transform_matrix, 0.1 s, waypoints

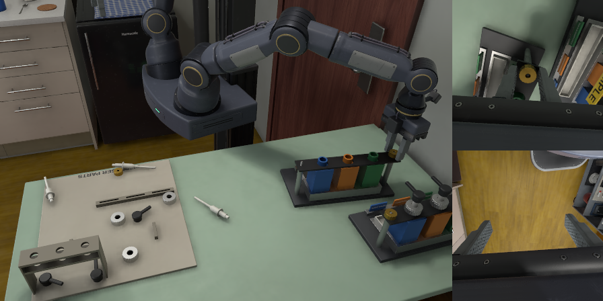R 250 -279 305, 0 0 -100, 0 100 0, 110. L -271 691 133, 0 0 -100, 8 100 0, 32. Base. Camera 510 1196 775, -37 -69 -62, -88 47 1
right matrix: -1.000 0.000 0.000 0.250 0.000 1.000 0.000 -0.279 0.000 0.000 -1.000 0.305; gripper: 0.110
left matrix: -0.997 0.078 0.000 -0.271 0.078 0.997 0.005 0.691 0.001 0.005 -1.000 0.133; gripper: 0.032
base: 0.000 0.000 0.000

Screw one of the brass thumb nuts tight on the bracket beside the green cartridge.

right matrix: -1.000 0.000 0.000 0.250 0.000 1.000 0.001 -0.279 0.000 0.001 -1.000 0.305
left matrix: -0.923 -0.384 -0.003 -0.271 -0.384 0.923 0.000 0.692 0.003 0.001 -1.000 0.134; gripper: 0.031
base: 0.000 0.000 -0.001
